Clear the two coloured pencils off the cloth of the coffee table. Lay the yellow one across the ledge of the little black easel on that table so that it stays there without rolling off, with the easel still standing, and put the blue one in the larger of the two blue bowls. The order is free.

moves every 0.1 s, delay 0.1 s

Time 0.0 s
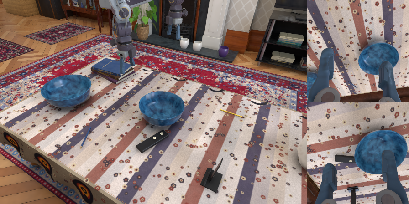C538 R472610459503600500547499588072e451498454 L529593519499600497550498414072e547506565

hold
R497502495499497500500
R491505488498491501460
R484509479496483502460
R478511472494476503460
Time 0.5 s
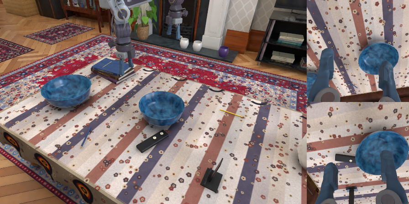C538 R470612456502600498538501593060e450499453 L529593519499600497550498414072e547506565

R474513469493470504466
R471513470492466505500
R469512473491464506500
R469511476491464507500
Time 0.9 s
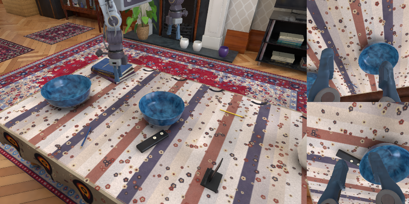C538 R460617445500599489498511599027e449502452 L529593519499600497551498414072e547506565

R468511479493464508500
R467510481495464509500
R467510483496464510500
R467509484498464511500
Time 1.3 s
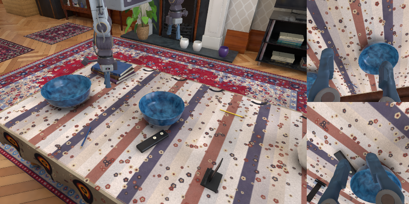C538 R448621438496598481454515588026e448505450 L529593519499600497551498414072e547506565

R467510484499464511500
R466510483500464511500
R465510481500463511500
R464511480500463510500
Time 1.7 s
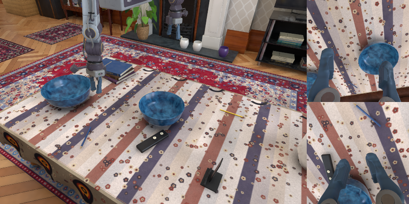C538 R436624431492597478419507558026e448510448 L529593519499600497551498414072e547506565

R465511478499464508500
R465512477498467506500
R468511479497472504500
R474509483497479502500
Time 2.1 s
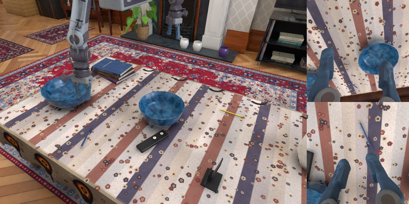C538 R424629423494596473402500521026e444518446 L529593519499600497551498414072e547506565

R483505488498487500500
R492502494499494500500
hold
hold
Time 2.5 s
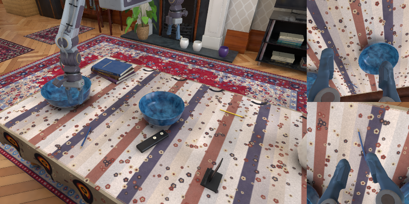C538 R420630420497596471400500509026e441521446 L529593519499600497551498414072e547506565

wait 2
R500502500 L500502500
R500507500e498506500 L500506500e500506500
R500514500e498513500 L500513500e500513500
R500520500e499520500 L500520500e500520500
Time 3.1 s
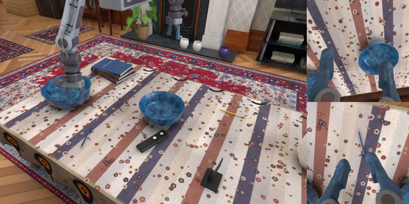C538 R420632420497596471400500509026e440523446 L529595519499600497551498414072e547508565

R500526500e498526500 L500526500e500525499
R500529500e498528500 L500529500e500528499
R500529501e498529500 L500529500e500528499
R500527501e500527500 L500527500e500527500
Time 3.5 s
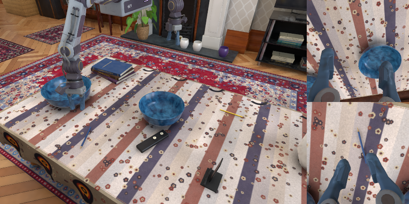C538 R420640420497596471400500509026e440530446 L529603519499600497551498414072e547515565

R500527500e500527500 L500527500e500527500
R500527500e500527500 L500527500e500527500
R500526500e500527500 L500526500e500526500
R500525500e500526500 L500525500e500525500
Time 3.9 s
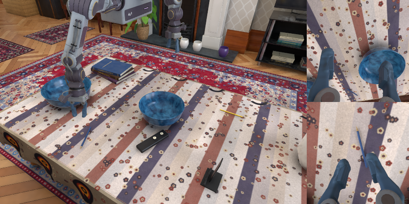C538 R420651420497596471400500509026e439542446 L529614519499600497551498414072e547527565

R500525500e500525500 L500525500e500525500
R500526500e500526500 L500526500e500525500
R499526500e500526500 L500526500e500526500
R499525500e500526500 L500525500e500526500
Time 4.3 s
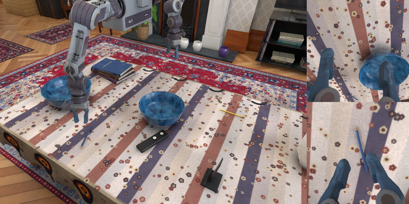C538 R420660420497596471400500509026e439551446 L529623519499600497551498414072e547536565

R500525500e500525500 L500525500e500525500
R501523500e501524500 L500523500e500524501
R500519500e503521500 L500519500e500522502
R500513500e503514500 L500513500e500516502
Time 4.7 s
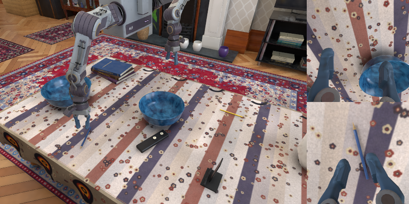C538 R420669420497596471400500509026e440560446 L529632519499600497550498414072e547545565

L500506500
hold
hold
hold
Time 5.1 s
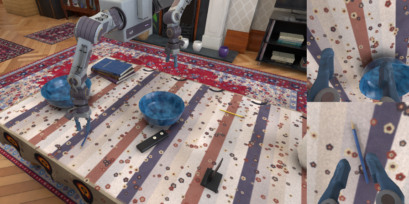C538 R420671420497596471400500509026e440561446 L529634519499600497550498414072e547547565

hold
R499507497502499500493
R498514494505499499500
R496523491508499499500
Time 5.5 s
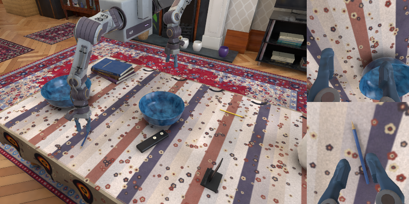C538 R420673419498596473400500508024e439563446 L529634519499600497551498414072e547547565

R495527490509500499500
R496526492507500499500
R498521495
R499514498502500500500
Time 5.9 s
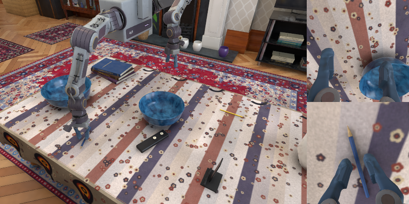C538 R418682417499598482400500508019e433572446 L529634519499600497550498414072e547547565

R500508499
hold
hold
hold
R500502500
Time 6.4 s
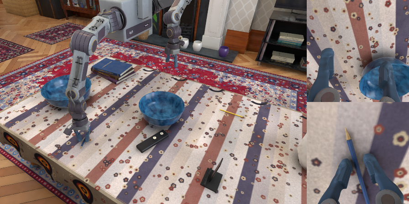C538 R418684416499599483400500508019e433574446 L529634519499600497551498414072e547547565

R500502500500500500490
R500502500500500500490
R500502500500500500490
hold
R500502500499500500491
hold
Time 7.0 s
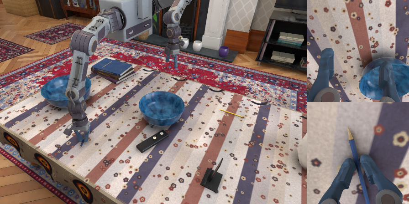C538 R418685416499599483400500508008e433574446 L529634519499600497550498414072e547547565

R501500500500500500497
R500500500
hold
hold
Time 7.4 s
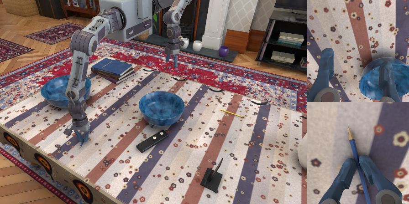C538 R418685416499599483400500508006e433574446 L529634519499600497551498414072e547547565

hold
R501494500
R501487500499500500500
R501476500498500500500
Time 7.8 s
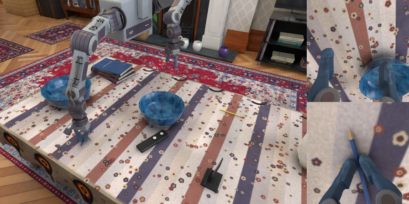C538 R418683416499599483400500508006e433573446 L529634519499600497551498414072e547547565

R500466499497500500500
R499455499496500500500
R499447498494500501500
R499443498493501501500
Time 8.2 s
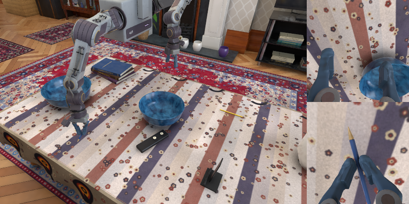C538 R418668416499598478400500508006e439560446 L529634519499600497551498414072e547547565

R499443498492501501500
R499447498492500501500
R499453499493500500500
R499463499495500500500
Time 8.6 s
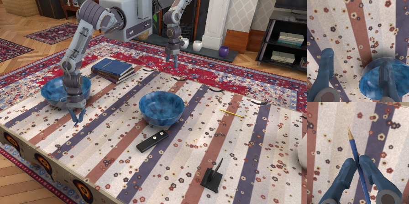C538 R418648416497595469400500508006e447545450 L529634519499600497551498414072e547547565

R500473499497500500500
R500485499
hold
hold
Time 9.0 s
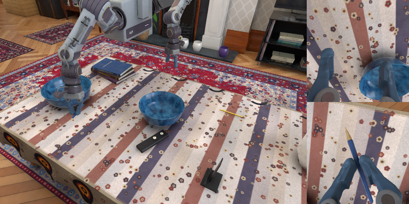C538 R418641416497594466400500508000e449541453 L529634519499600497550498414072e547547565

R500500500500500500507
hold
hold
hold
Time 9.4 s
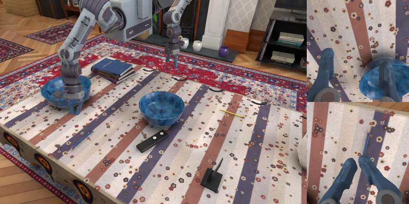C538 R418641416497594466400500508004e449541453 L529634519499600497551498414072e547547565

hold
R499510500500503500522
R498522500501508500500
R496538500502516500500
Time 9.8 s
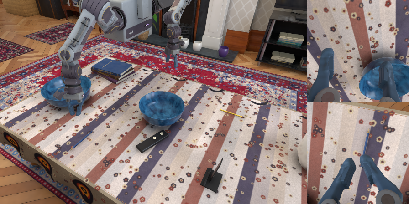C538 R418645415496594467401500512016e448543452 L529634519499600497551498414072e547547565

R495549500502522500500
R494555500502526499500
R494553501502525499500
R495543501502520499500
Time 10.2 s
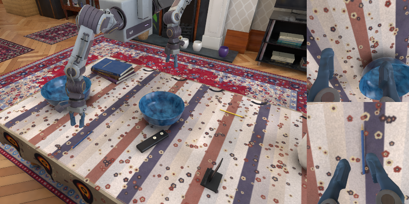C538 R416663415488595472408500539026e442556447 L529634519499600497550498414072e547547565

R496531501501514500500
R498517500
R500507500500503500500
R500502500
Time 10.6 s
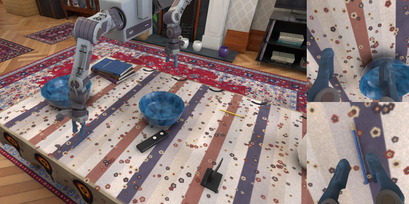C538 R415671415485596475414500550026e439562446 L529634519499600497551498414072e547547565

hold
hold
R499506498502500499488
R498513495505500497500
R496522493507500496500
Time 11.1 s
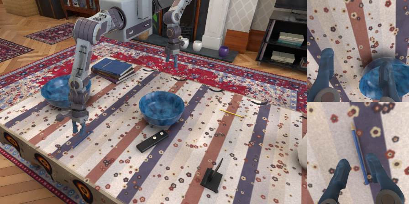C538 R415673415486596476414500551023e437564446 L529634519499600497551498414072e547547565

R495526492508500496500
R495525494506500497500
R497520496503500497500
R498513498
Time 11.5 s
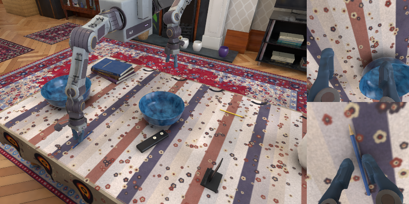C538 R413682413490598485414499551014e431574446 L529634519499600497550498414072e547547565

R499508499
R500504500500500500500
hold
hold
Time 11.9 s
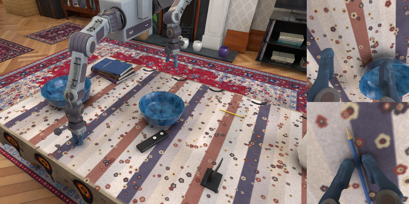C538 R413684412491598485414500551014e431576447 L529634519499600497551498414072e547547565

hold
R500502500500500500493
hold
hold
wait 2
